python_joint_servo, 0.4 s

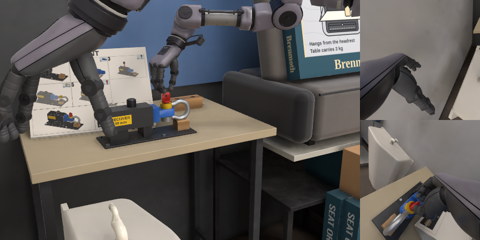R joints -5 29 100 55 -67 -49, 415 -349 153, 0 -1 -100, 66 75 -1, 19, tips 15 30 124, 22 64 125, 5 64 125, -11 40 66, -27 38 59. L joints -13 48 114 34 -59 21, 443 450 278, 0 0 -100, -100 0 0, 96, tips 15 12 123, 26 -105 124, 5 -106 125, -16 -106 122, -40 -102 103. Torso joints 718. Base. Camera 256 891 421, 9 -95 -29, -100 -9 -2
right.servo_j([-0.094, 0.503, 1.738, 0.961, -1.174, -0.853])
right.gripper.move(0.019)
right.move_thumb(0.015, 0.030, 0.124)
right.move_index(0.022, 0.064, 0.125)
right.move_middle(0.005, 0.064, 0.125)
right.move_ring(-0.011, 0.040, 0.066)
right.move_little(-0.027, 0.038, 0.059)
left.servo_j([-0.219, 0.842, 1.991, 0.601, -1.025, 0.364])
left.gripper.move(0.096)
left.move_thumb(0.015, 0.012, 0.123)
left.move_index(0.026, -0.105, 0.124)
left.move_middle(0.005, -0.106, 0.125)
left.move_ring(-0.016, -0.106, 0.122)
left.move_little(-0.040, -0.102, 0.103)
torso.move(0.718)
base.move(0.000, 0.000, 0.000)

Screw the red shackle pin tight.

right.servo_j([0.188, 0.452, 1.432, 1.094, -1.694, -1.622])
right.gripper.move(0.011)
right.move_thumb(0.015, 0.034, 0.124)
right.move_index(0.022, 0.062, 0.125)
right.move_middle(0.005, 0.059, 0.125)
right.move_ring(-0.011, 0.040, 0.065)
left.servo_j([-0.221, 0.844, 1.992, 0.602, -1.024, 0.365])
